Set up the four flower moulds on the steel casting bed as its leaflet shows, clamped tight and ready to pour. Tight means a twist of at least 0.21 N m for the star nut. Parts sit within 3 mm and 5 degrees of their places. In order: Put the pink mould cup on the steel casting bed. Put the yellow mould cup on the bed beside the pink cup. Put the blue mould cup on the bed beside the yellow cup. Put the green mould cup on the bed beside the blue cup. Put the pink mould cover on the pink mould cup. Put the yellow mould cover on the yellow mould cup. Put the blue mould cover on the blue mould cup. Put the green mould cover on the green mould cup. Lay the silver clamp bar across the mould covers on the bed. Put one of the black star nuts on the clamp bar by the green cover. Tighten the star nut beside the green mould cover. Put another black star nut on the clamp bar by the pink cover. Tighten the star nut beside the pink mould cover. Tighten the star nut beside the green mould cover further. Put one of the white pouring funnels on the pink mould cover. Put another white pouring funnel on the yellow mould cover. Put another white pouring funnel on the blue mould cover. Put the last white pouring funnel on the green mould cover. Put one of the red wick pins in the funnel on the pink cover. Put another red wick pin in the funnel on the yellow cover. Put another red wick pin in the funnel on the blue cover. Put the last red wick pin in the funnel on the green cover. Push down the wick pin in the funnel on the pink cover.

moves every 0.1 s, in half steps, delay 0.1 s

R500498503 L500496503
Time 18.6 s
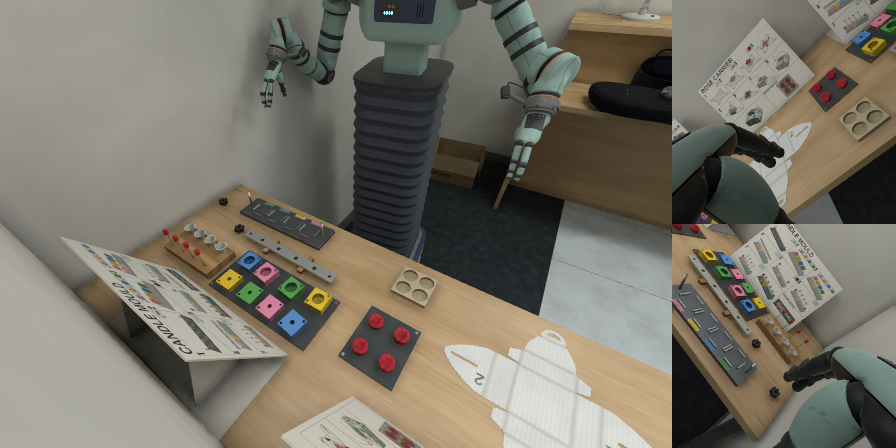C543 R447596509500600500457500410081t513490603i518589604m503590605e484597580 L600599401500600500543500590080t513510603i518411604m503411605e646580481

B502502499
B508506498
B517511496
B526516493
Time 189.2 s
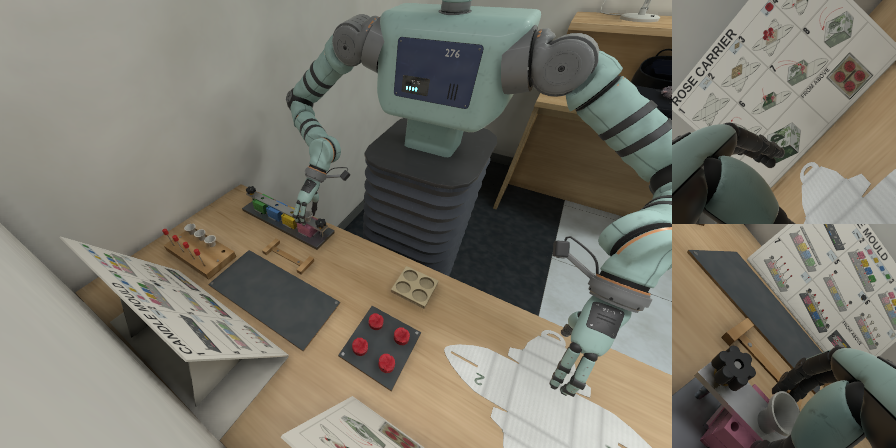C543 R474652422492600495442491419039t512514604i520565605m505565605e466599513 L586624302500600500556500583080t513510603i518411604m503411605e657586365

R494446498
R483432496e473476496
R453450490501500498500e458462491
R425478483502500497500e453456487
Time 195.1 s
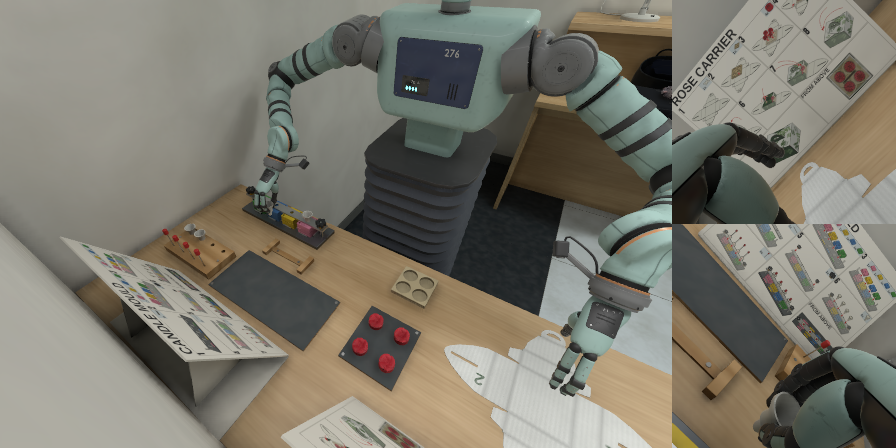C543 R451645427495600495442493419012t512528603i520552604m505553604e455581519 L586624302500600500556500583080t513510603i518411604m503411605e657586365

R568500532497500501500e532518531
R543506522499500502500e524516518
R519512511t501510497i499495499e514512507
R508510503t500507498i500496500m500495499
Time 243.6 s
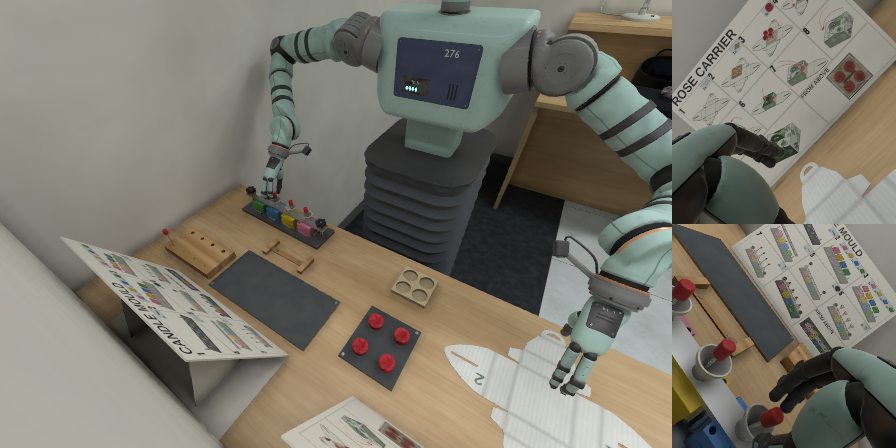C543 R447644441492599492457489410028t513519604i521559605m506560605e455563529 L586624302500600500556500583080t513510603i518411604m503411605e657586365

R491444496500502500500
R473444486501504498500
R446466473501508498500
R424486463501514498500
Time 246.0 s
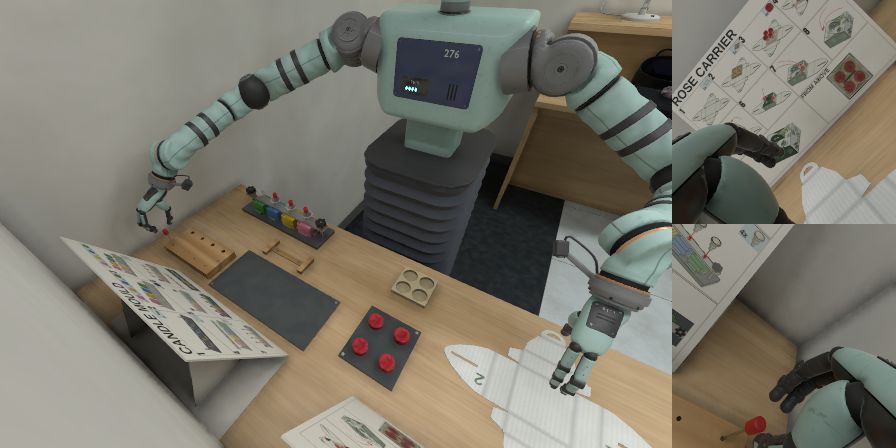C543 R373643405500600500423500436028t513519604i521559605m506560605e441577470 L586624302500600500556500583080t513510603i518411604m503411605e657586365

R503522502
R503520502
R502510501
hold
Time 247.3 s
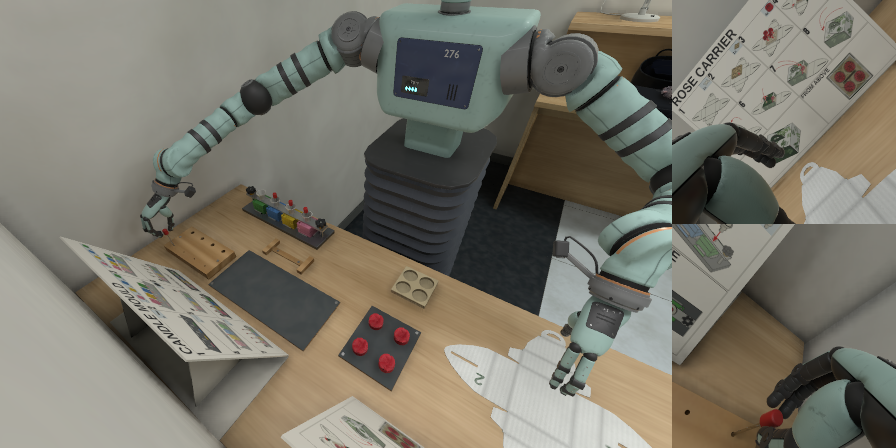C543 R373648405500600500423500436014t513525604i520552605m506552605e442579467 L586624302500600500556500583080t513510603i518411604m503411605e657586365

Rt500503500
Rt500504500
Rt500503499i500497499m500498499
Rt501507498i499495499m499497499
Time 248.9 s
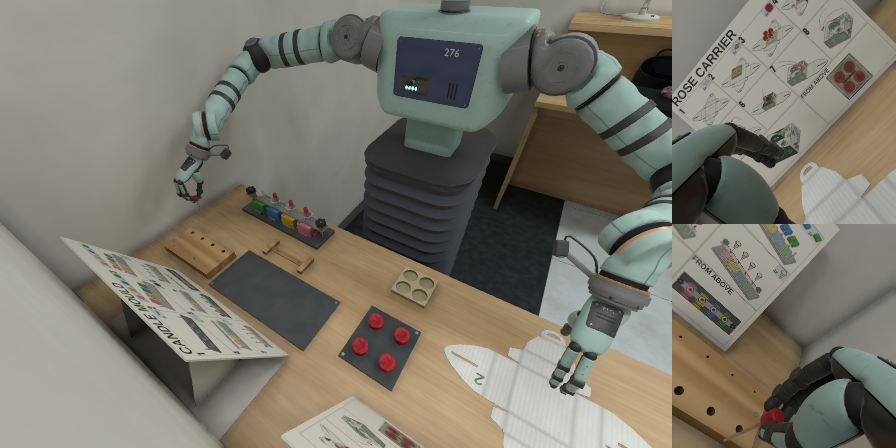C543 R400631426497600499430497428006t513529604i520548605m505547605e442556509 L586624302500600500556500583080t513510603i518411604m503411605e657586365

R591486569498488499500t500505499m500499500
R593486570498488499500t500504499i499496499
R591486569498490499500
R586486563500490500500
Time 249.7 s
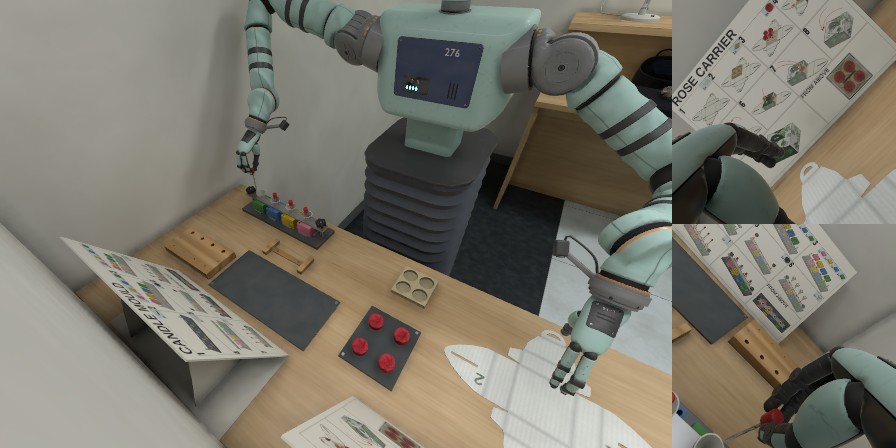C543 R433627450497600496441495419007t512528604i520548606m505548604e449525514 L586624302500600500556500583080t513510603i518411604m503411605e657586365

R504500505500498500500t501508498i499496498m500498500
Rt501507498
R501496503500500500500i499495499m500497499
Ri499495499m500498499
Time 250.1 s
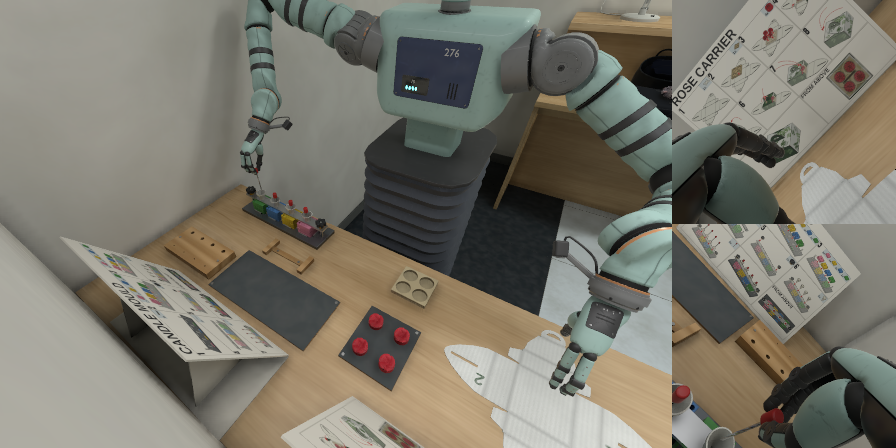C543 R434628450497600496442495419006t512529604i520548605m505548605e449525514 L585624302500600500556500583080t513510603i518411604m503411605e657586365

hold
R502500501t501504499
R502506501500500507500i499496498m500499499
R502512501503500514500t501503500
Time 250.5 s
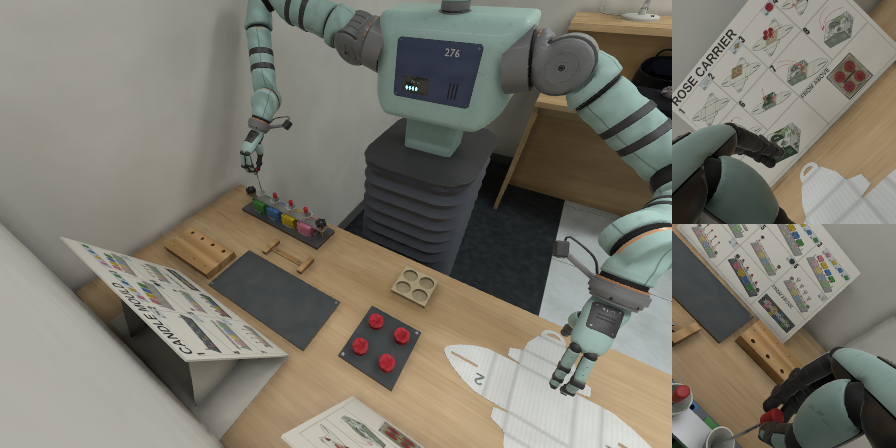C543 R434628450496600496442495419006t512529604i520547606m505547605e449527516 L586624302500600500556500583080t513510603i518411604m503411605e657586365

R503522502502500511500i499497499e501552527
R503530502501500506500t501506499m500499500
R502534501t501505498
R502536501t501504499
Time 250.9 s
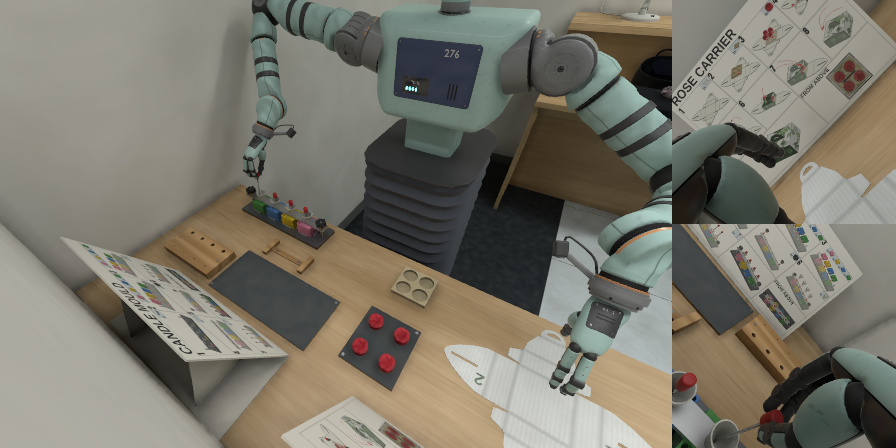C543 R434634451490599498442492419007t513528605i520548606m505547605e449539522 L586624302500600500556500583080t513510603i518411604m503411605e657586365

R500536500t501503499m500499500
R502536501t500502500i499497499
R502530501i499498499m500500499
R502520501t500502500m500500499
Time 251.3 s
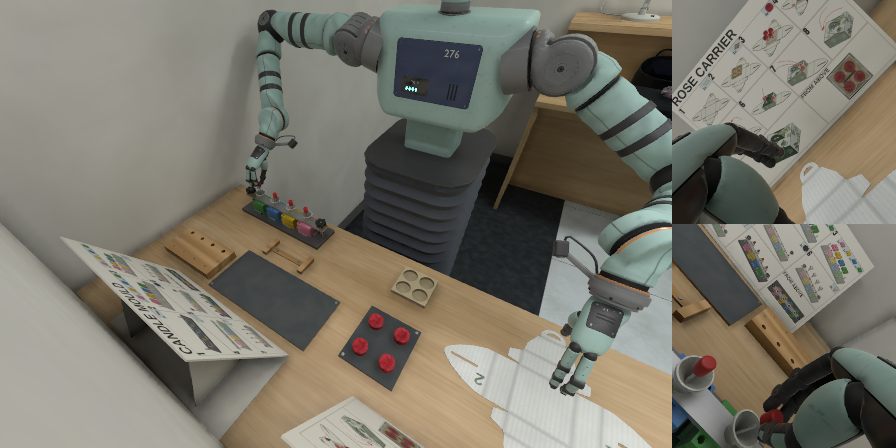C543 R434643451490599498442492419007t512528605i520548606m505547605e451550524 L586624302500600500556500583080t513510603i518411604m503411605e657586365

R502510501t501502499
hold
Rm500500501
Rt501505499
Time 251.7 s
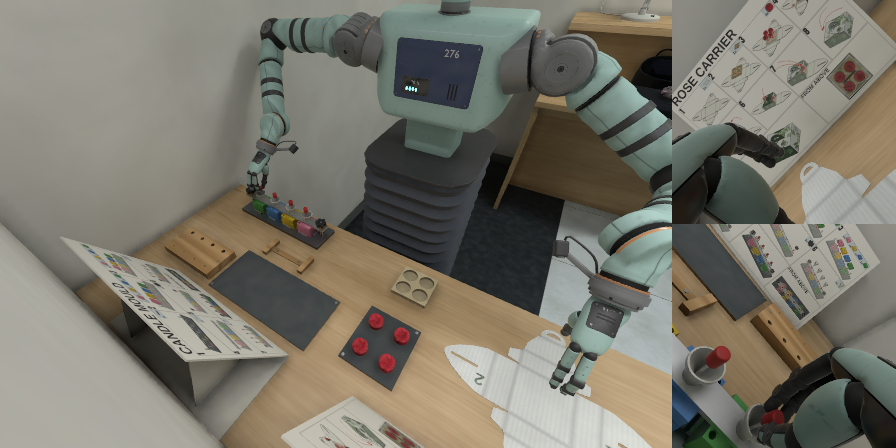C543 R434645451490599498442492419008t512527605i520547605m505548604e451552525 L586624302500600500556500583080t513510603i518411604m503411605e657586365

Rm500499500
Rt500502500i500499500m500499499
Rt500499500i500501500m500500499
Rt500498500i500501500m500501499
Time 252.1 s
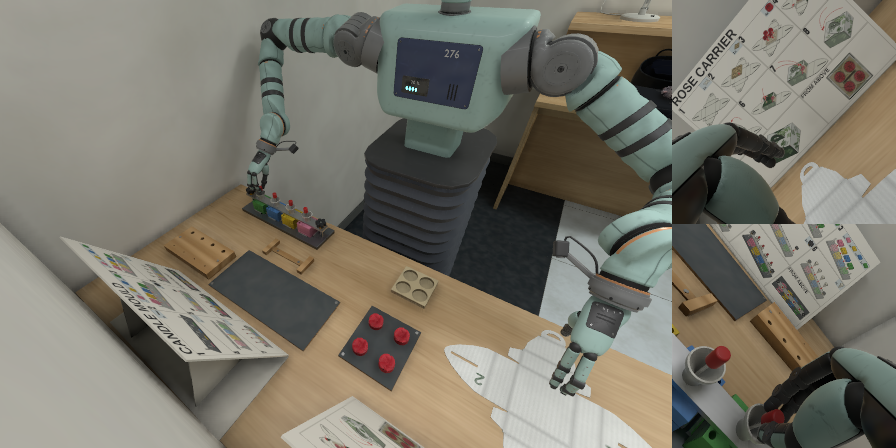C543 R434645451490599498442492419008t512528605i520548605m505548605e451552525 L586624302500600500556500583080t513510603i518411604m503411605e657586365

Rt500497500i500502500m500502500
Rt500497500i500503500m500503500
Rt500494500i500507500m500507500
Rt500494500i500510500m500509501
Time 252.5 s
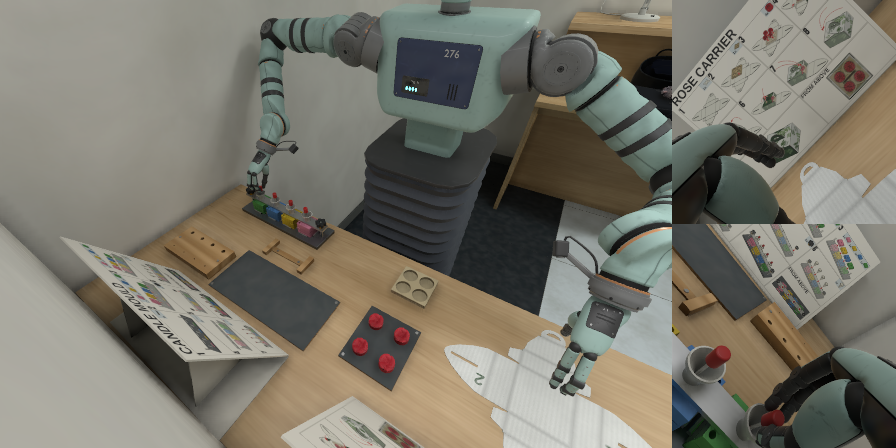C543 R434645451490599498442492419014t512524605i520550605m505550605e451552525 L586624302500600500556500583080t513510603i518411604m503411605e657586365

Ri500508500
hold
Rm500502500
hold
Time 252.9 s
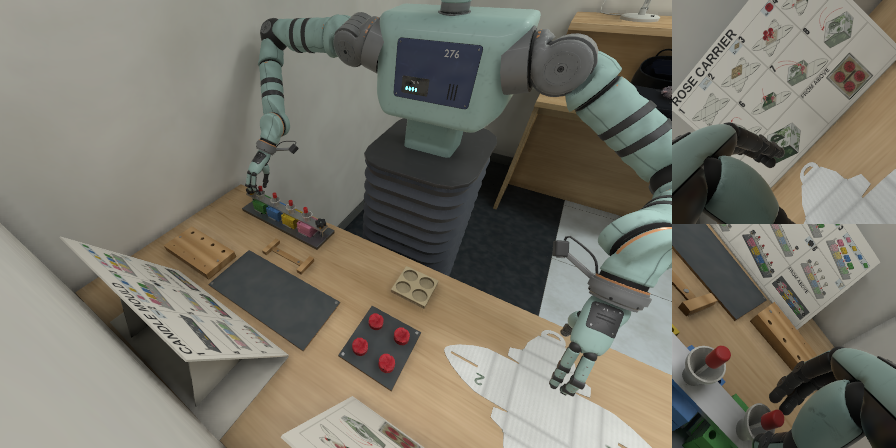C543 R434645451490599498442492419027t512519605i520559605m505559605e451552525 L586624302500600500556500583080t513510603i518411604m503411605e657586365

R502494501
R502484501
R500472500m500501500
R495452497
R483438489t501498500i500502500m500502500
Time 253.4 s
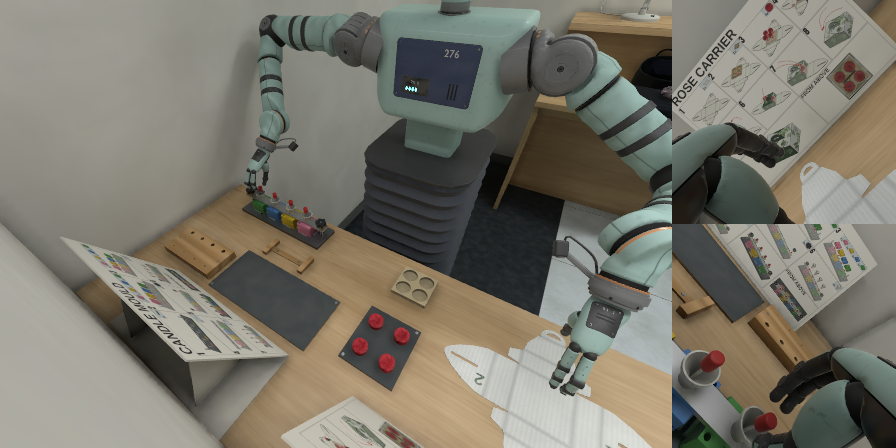C543 R434641450490599498442492419028t512519605i520560605m505560605e450545523 L586624302500600500556500583080t513510603i518411604m503411605e657586365

R461452476501500496500
R438472460502500494500i500502500m500502500
R420488451503502492500t500497500i500503500m500503500
R415498447501502491500t500498500i500502500m500502500
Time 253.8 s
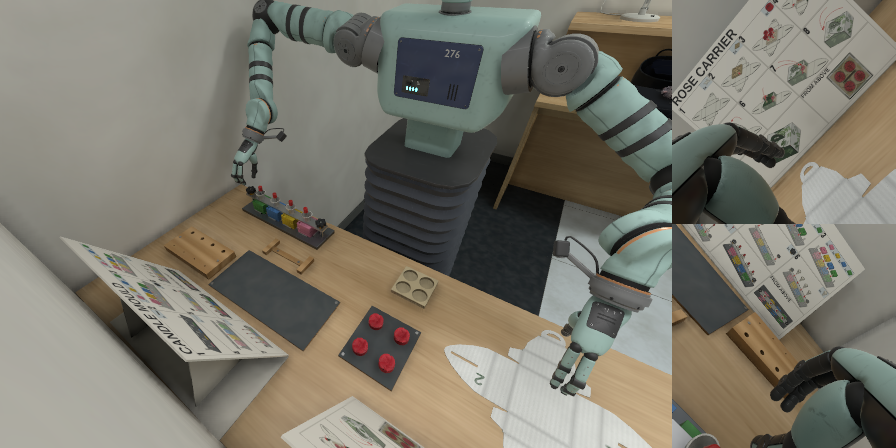C543 R423632444493600499442495419032t513517605i520562605m505562605e447542518 L586624302500600500556500583080t513510603i518411604m503411605e657586365

R419500448501500491500t500497500i500503500m500503500
R429500455502500494500
R452498467501500496500t500497500i500502500m500502500
R473496482t500498500
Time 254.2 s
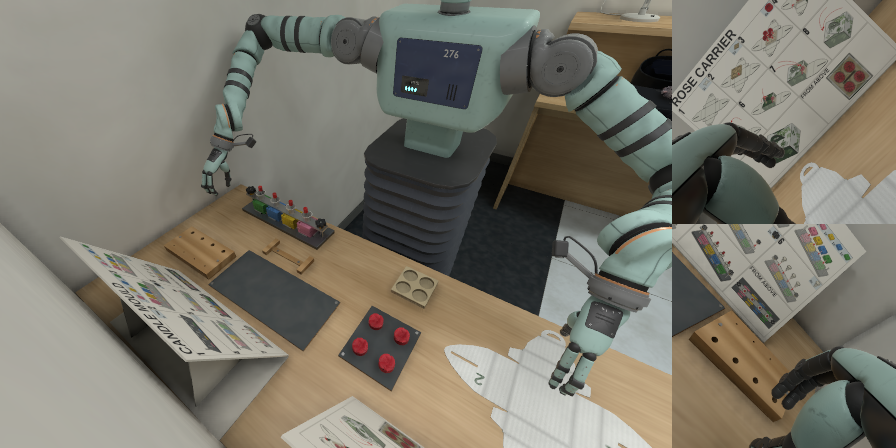C543 R407633433499600500441500419038t513515605i520565605m506565605e442550510 L585624302501600500556500583080t513510603i518411604m503411605e657586365

R490496493
R498498499
hold
hold
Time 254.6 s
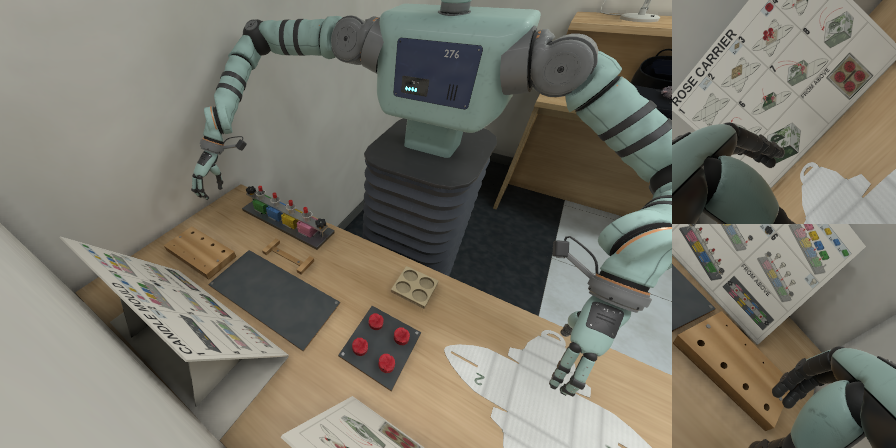C543 R404633431500600500441500419040t513513605i520565605m506566605e441551508 L586624302500600500556500583080t513510603i518411604m503411605e657586365

R512498501
R528500497t500501500i500499500m500499500
R552502494
R575504493
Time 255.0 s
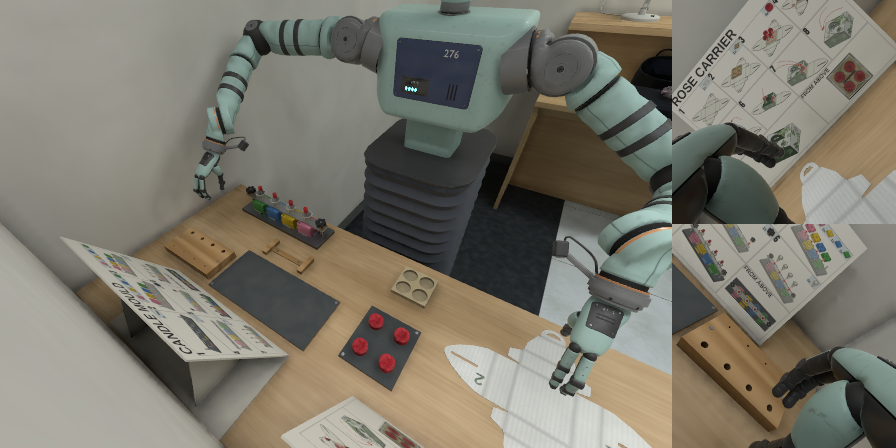C543 R408634431500600500441500419039t513513605i520565605m506565605e442551510 L585624302501600500556500583080t513510603i518411604m503411605e657586365

R590504491t500505499i500498499m500498499
R600506488t500502500i500498500m500498500
R602506485t500504500i500498500m500498500
R602506485t500501500e502534497
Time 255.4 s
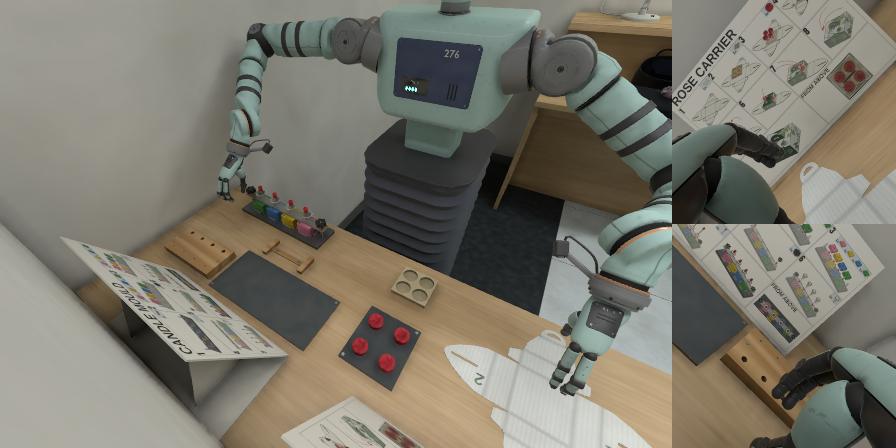C543 R428635428499600500441500419034t513516604i520563605m505563605e444556512 L586624302500600500556500583080t513510603i518411604m503411605e657586365

R603506487t500503500i500499500m500499500e504544493
R603506487t500507499i500497500m500496499e507556493
R603508487t500501500i500499500m500499500
R602506489t500504499i500497499m500497499
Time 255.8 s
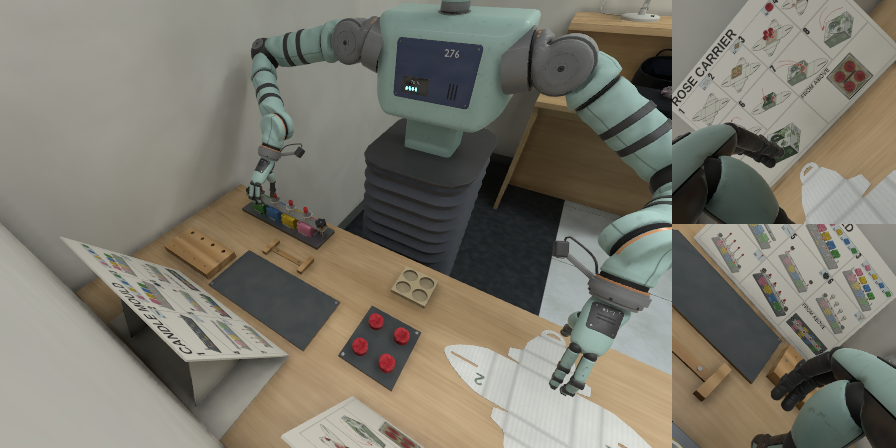C543 R451637425499600500441500419027t513521604i520561605m505561605e445568510 L585624302500600500556500583080t513510603i518411604m503411605e657586365

R594504489t500497500i500499500m500500501
R582504490t500498500i500501500m500501500
R558504493i500500501m500500501
R536502497
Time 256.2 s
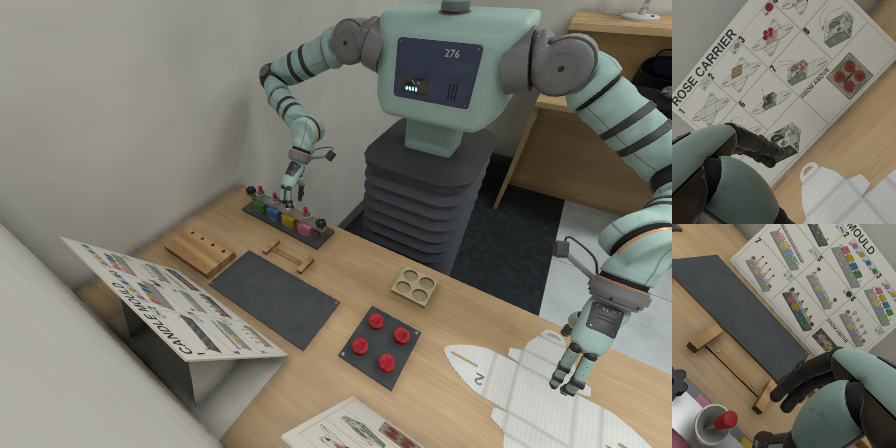C543 R470639422499600500441500419028t513520604i520560605m506561605e450583507 L586624302500600500556500583080t513510603i518411604m503411605e657586365

R517498500i500499500m500499500
hold
hold
hold
R501510503498498496500
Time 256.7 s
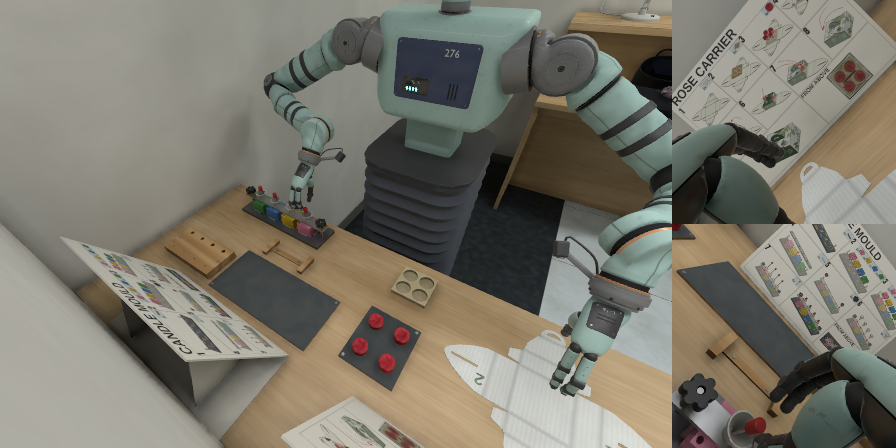C543 R473639422500600500441500419028t513519604i520559605m505560605e450585506 L586624302500600500556500583080t513510603i518411604m503411605e657586365

R501520503496498492500
R499522502497500491500
R499520502497500491500
R499512502
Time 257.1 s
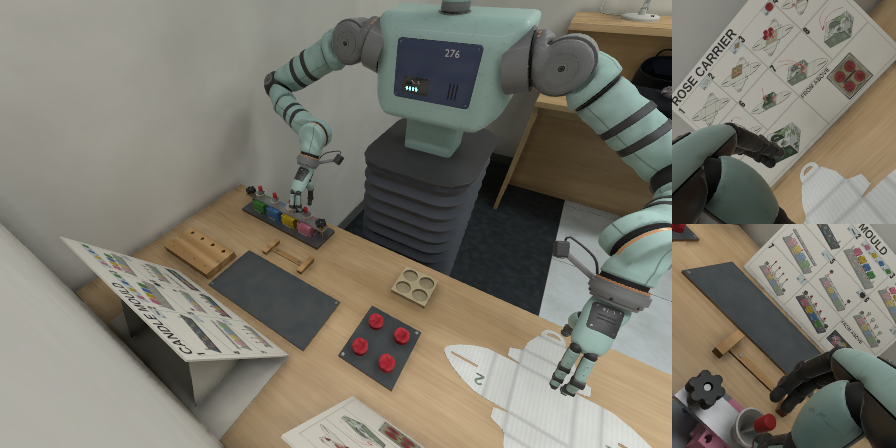C543 R473643422505600498442502419028t513519604i520559605m505560605e451585508 L586624302500600500556500583080t513510603i518411604m503411605e657586365

hold
hold
Rt500501500i500498500m500497500
Rt500507500i500492500m500492500
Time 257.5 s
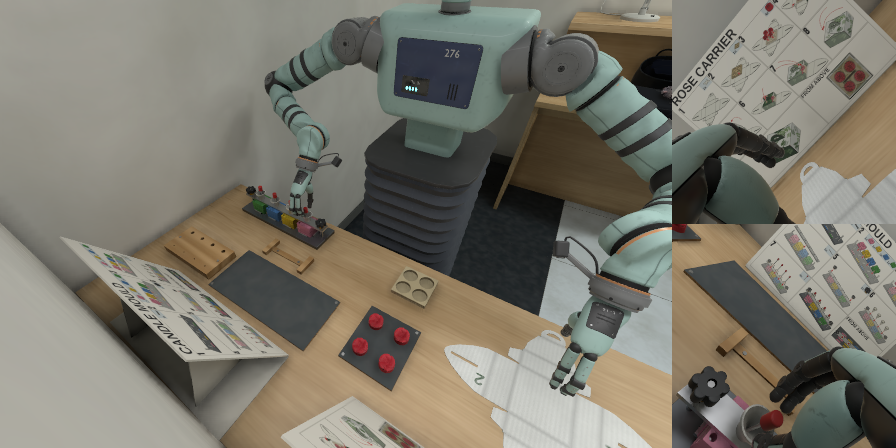C543 R473645422507600497442502419027t513519604i520559605m505559605e451585508 L586624302500600500556500583080t513510603i518411604m503411605e657586365

Ri500493500m500494500
Rt500504499i500498499m500499499
Rt500499500i500498500m500498500
Rt500502500i500496500m500496500
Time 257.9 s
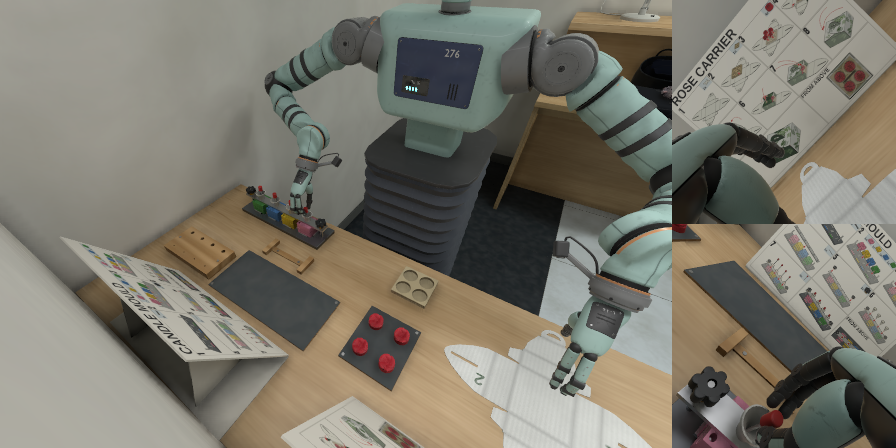C543 R473645422507600497442502419017t513525604i520553605m505554605e451585508 L586624302500600500556500583080t513510603i518411604m503411605e657586365

Rt500502501i500497501
Rt500503501i500496500m500496500
Rt500503500i500498500
Rt500502500m500499500
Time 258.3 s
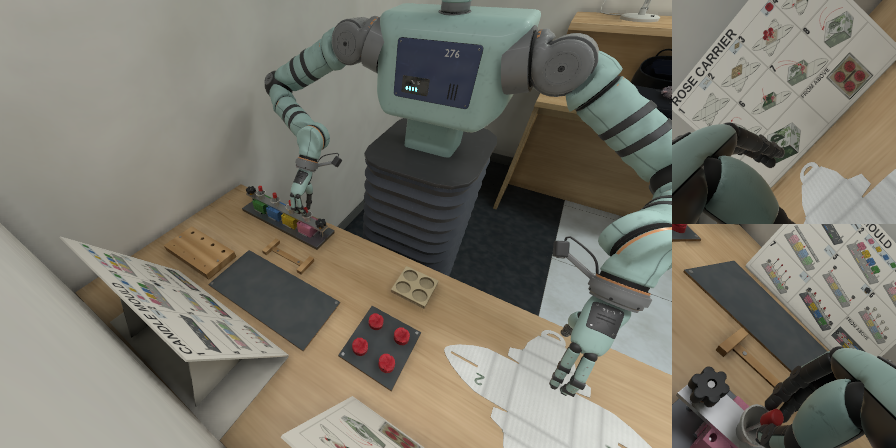C543 R473645422507600497442502419010t513527605i520549605m505549605e451585508 L586624302500600500556500583080t513510603i518411604m503411605e657586365

Rt500506498i499496499m500497499
R502494501t501510497i499494498m500495498
R503492502501500503500t501510497i499494498
R506494502499500509500i499494498
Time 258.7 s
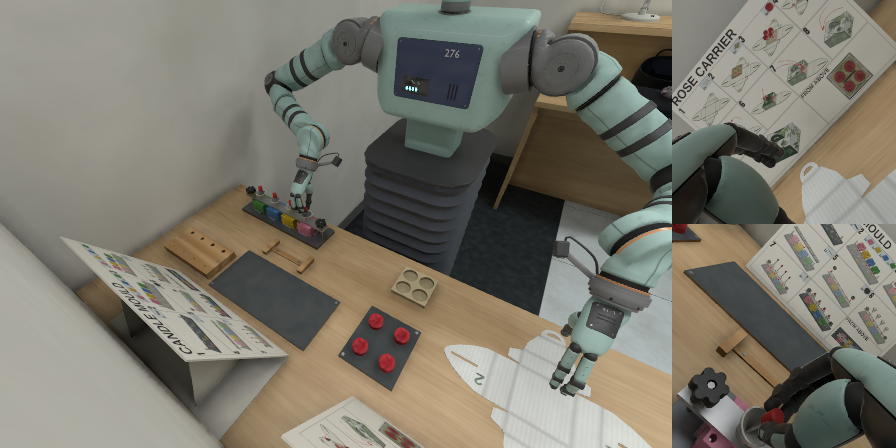C543 R473644422506600498442501419006t513529604i520548605m506547605e451585508 L586624302500600500556500583080t513510603i518411604m503411605e657586365

R506494502498500511500t501509497m499496498
R506494502498500511500e506512494
R506496502499500509500
hold
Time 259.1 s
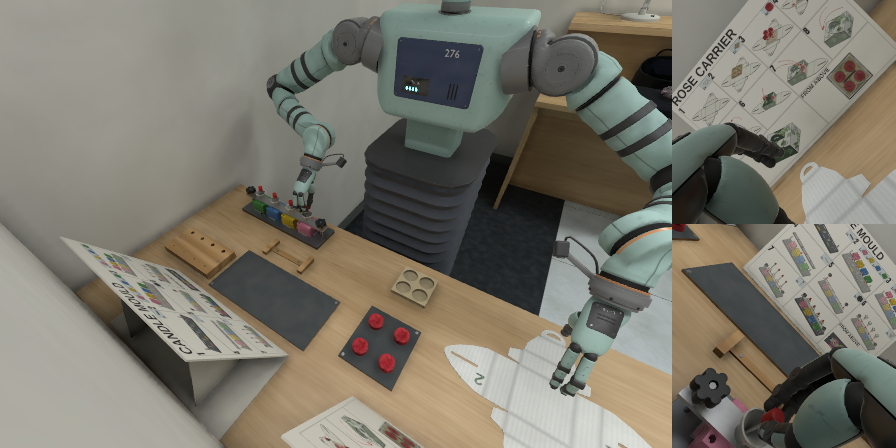C543 R474644422498600496442496419005t513529604i520548605m505547604e453588507 L586624302500600500556500583080t513510603i518411604m503411605e657586365

R502498501501502503500
hold
R501498503500500500500
hold
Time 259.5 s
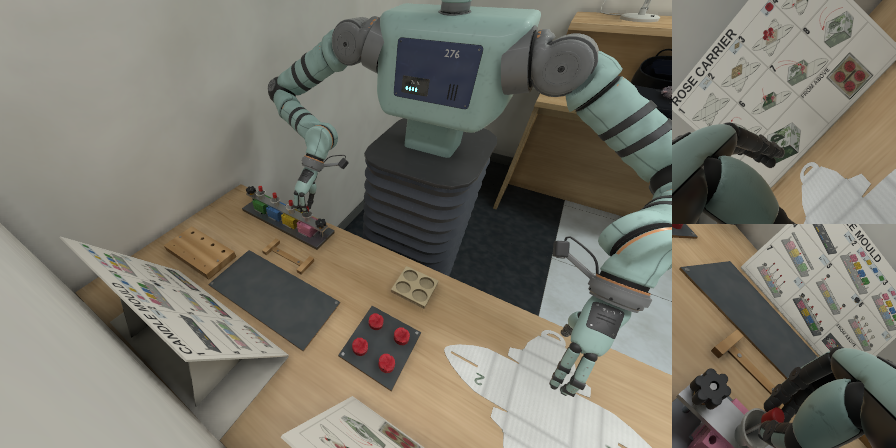C543 R474644422497600496442496419005t513529604i520548605m505547604e453589507 L586624302500600500556500583080t513510603i518411604m503411605e657586365

hold
R501498503497500498500
R499498504493500496500
R499502504
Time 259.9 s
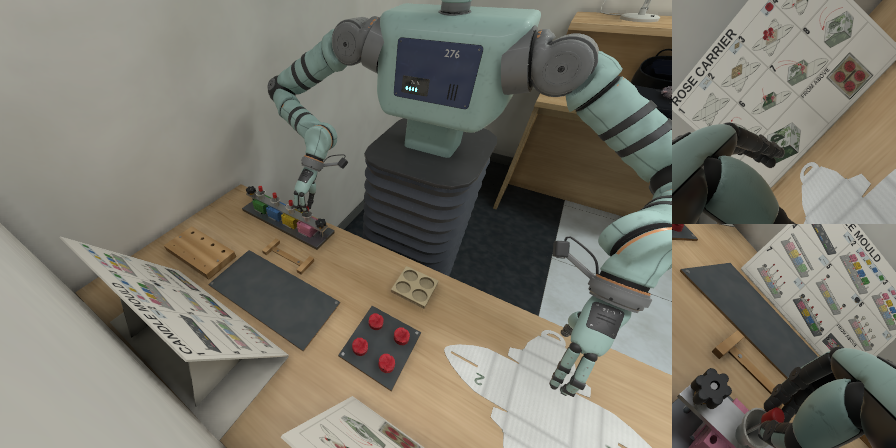C543 R474644422499600494442495419005t513529604i520548605m505547604e453588508 L586624302500600500556500583080t513510603i518411604m503411605e657586365

R501504503
R500502500
R500500500
hold
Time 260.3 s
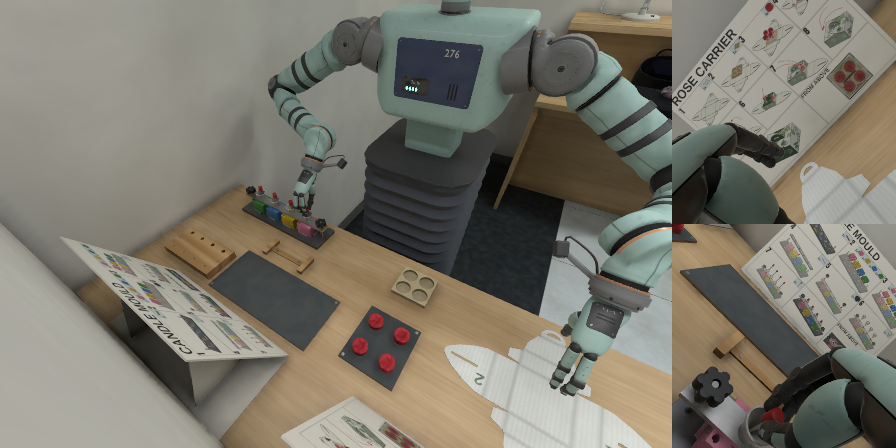C543 R474645422499600494442494419005t513529604i520548605m505547604e453588509 L586624302500600500556500583080t513510603i518411604m503411605e657586365

hold
Rt500504499i499497499m500498500
Rt500500501i500499500m500499500
Rt500499500i500501500m500501500
Rt500499500i500502500m500502500
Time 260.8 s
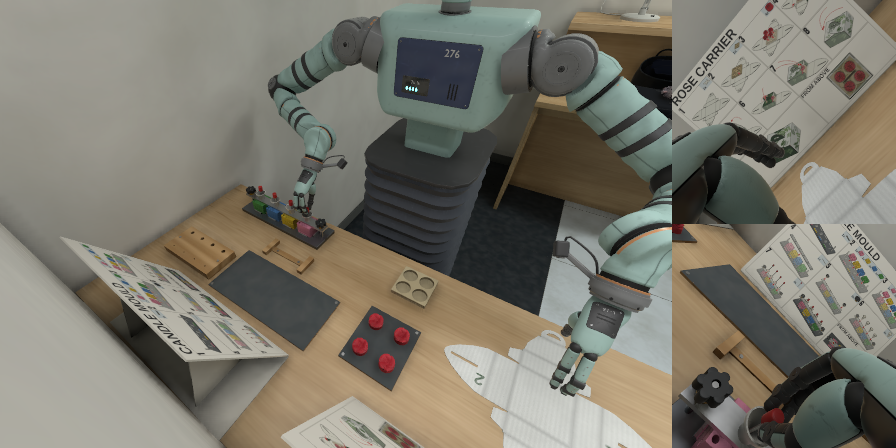C543 R474645422499600494442494419008t513528605i520548606m505547605e453588509 L586624302500600500556500583080t513510603i518411604m503411605e657586365

Rt500498499i500503500m500503500
Rt500497500i500503500m500504500
Rt500492500i500510500m500510500
hold
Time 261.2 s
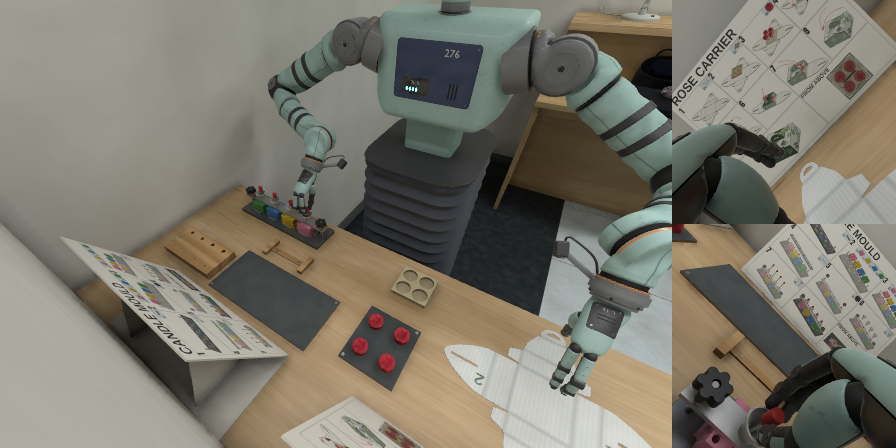C543 R474645422499600494442495419016t513524604i520553605m505552605e453588509 L586624302500600500556500583080t513510603i518411604m503411605e657586365

hold
Ri500502500m500503501
hold
hold
R501492503
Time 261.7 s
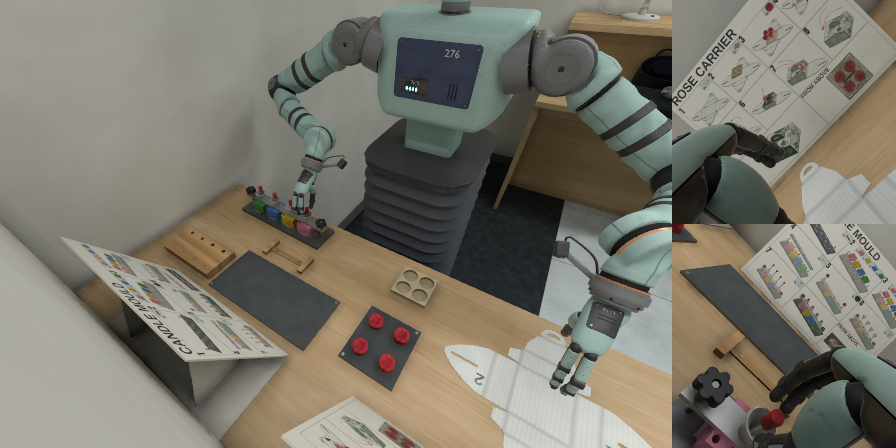C543 R474645422499600494442495419027t513519604i520559605m505559606e453588509 L586624302500600500556500583080t513510603i518411604m503411605e657586365

R501480503
R496462502
R491444503
R472446505t500499501i500501500m500501500
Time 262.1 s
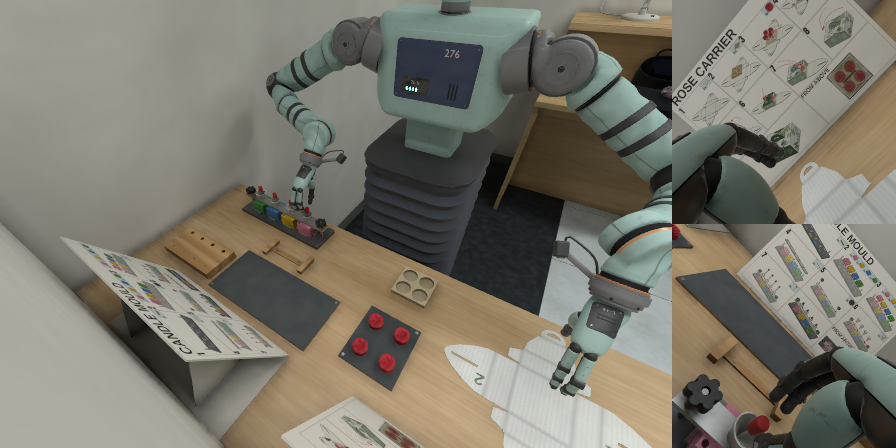C543 R473637422499600494441494419028t513519604i520559605m505559606e451584509 L586624302500600500556500583080t513510603i518411604m503411605e657586365

R438466509e469420510
R414484512503500499500t500498500i500502500m500502500
R401490515
R397492517503500499500t500498500i500502500m500502500
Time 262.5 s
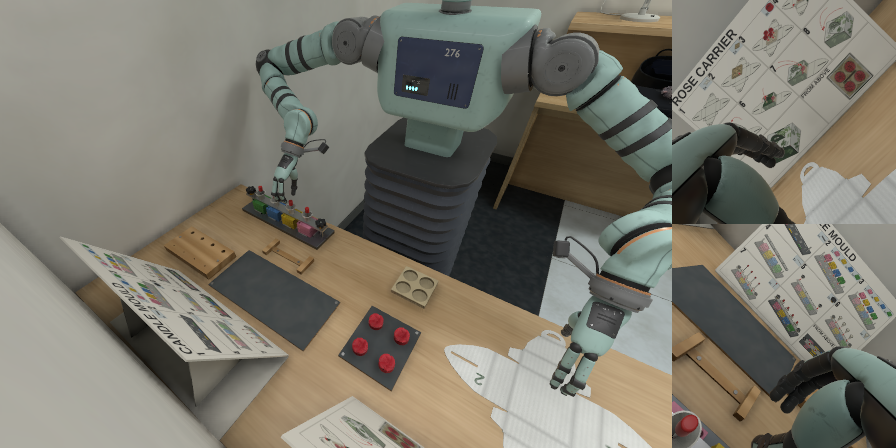C543 R456633424500600495442496419031t512518605i520561605m505561606e445566512 L586624302500600500556500583080t513510603i518411604m503411605e657586365

R397492517
R396492514502500501500t500498500i500502500m500502500
R396490514503500502500
R398492515t500498500i500502500m500502500
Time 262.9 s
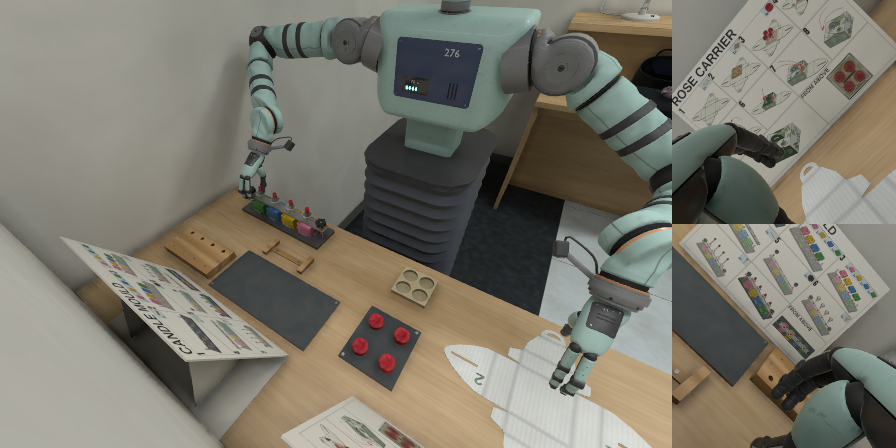C543 R433632427500600497442498419035t512516605i520563606m505563606e444553513 L586624302500600500556500583080t513510603i518411604m503411605e657586365

R398492515503500499500
R402492516503500499500t500498500i500502500m500502500
R411492514
R429492512502500501500
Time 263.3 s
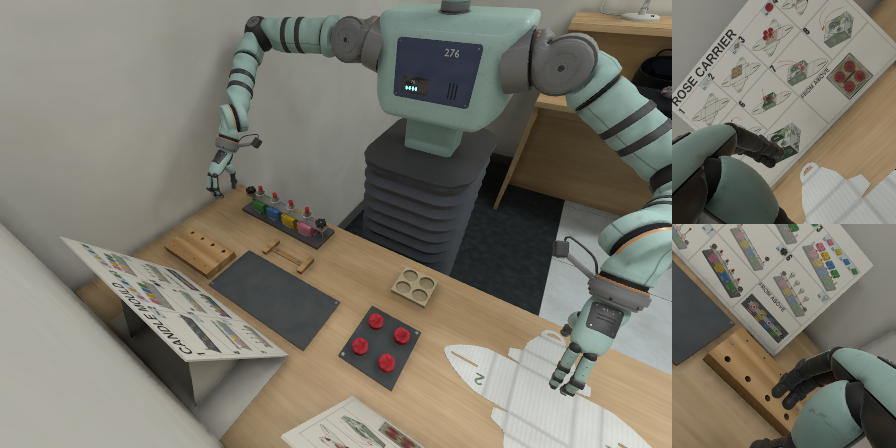C543 R411631430501600499442500419039t512514605i520565606m505565606e442548510 L585624302500600500556500583080t513510603i518411604m503411605e657586365

R453494509
R475496505
hold
R499496502
